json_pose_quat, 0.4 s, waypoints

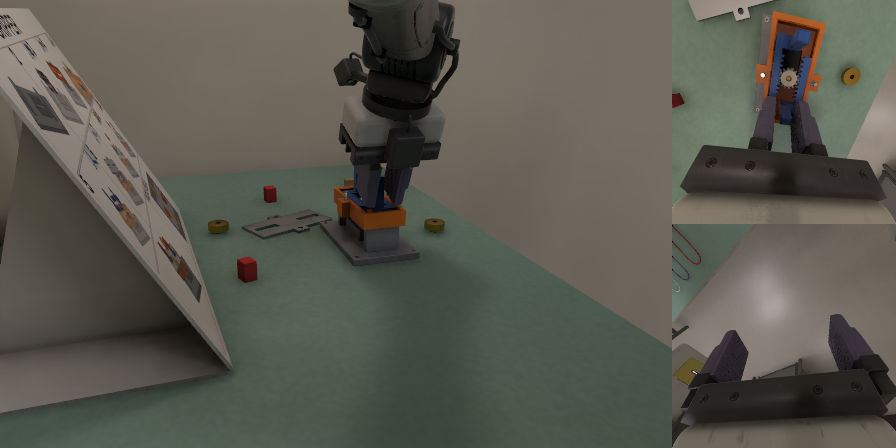R 446 68 321, -4 14 -99, 88 -46 -10, 94. L 620 392 79, 34 -1 -94, -3 -100 0, 21. Base. Camera 27 653 264, 89 -31 -33, -33 -94 1
{"right": {"position": [0.446, 0.068, 0.321], "rotation": [0.068, -0.855, -0.513, -0.019], "gripper": 0.094}, "left": {"position": [0.620, 0.392, 0.079], "rotation": [0.003, 0.985, -0.014, 0.172], "gripper": 0.021}, "base": [0.000, 0.000, 0.000]}

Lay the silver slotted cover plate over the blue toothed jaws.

{"left": {"position": [0.619, 0.391, 0.115], "gripper": 0.061}}
